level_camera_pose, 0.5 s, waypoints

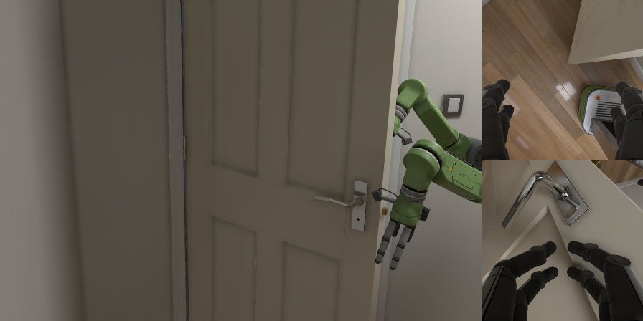R 363 408 1503, -62 70 -35, 14 -34 -93, 13, tips 18 -15 147, 18 14 146, -18 13 147, -18 -14 147. L 393 573 1225, -14 97 18, 49 -9 87, 126, tips 18 74 147, 18 -74 147, -18 -74 147, -18 74 147. Camera 1542, 0 27 96, 100 -1 0
R591602626438570465514466407013t500500500i500500500m500500500r500500500 L598643556486597518549491587126t500500500i500500500m500500500r500500500

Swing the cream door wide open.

R575600605437569466514466407012m500501500 L598643556486597518549491586126
